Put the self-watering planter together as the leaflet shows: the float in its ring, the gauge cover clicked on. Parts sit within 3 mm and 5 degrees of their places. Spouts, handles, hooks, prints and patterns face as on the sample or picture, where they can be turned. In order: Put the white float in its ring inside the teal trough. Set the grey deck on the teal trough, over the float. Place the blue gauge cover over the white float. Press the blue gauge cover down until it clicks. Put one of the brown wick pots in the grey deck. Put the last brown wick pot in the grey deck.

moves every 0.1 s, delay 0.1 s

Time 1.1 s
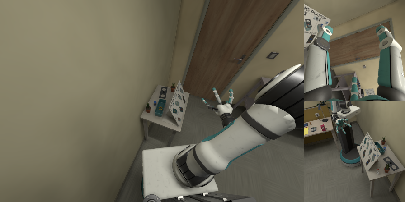C550 R617629365509507599596471493158t500410647i585472647m553573647r447573647l415472647e575532282

hold
B501498501
B502491504
B504482507
B507474510
R504501501 B510466513
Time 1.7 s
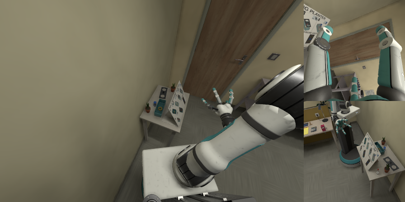C550 R617629366509507599595471493158t500410647i585472647m553573647r447573647l415472647e575532281

B512458517
R501500501 B513452520
B515447522
B517442523
B518438525
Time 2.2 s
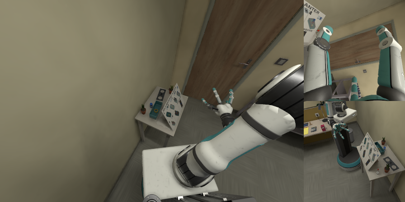C550 R617629366509507599596471493158t500410647i585472647m553573647r447573647l415472647e573532281

B518436526
B519434527
B519434527
B518435527
B518437526
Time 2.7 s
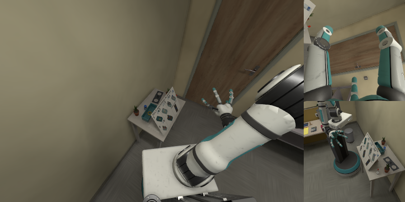C550 R617629365509507599596471493158t500410647i585472647m553573647r447573647l415472647e571532280

B517441524
B516445522
B514450520
B512456518
B510463516
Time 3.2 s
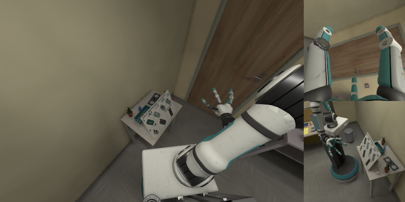C550 R617629365509507599596471493158t500410647i585472647m553573647r447573647l415472647e572532280

B508470512
B506478509
B504487505
B502495503
B504494505
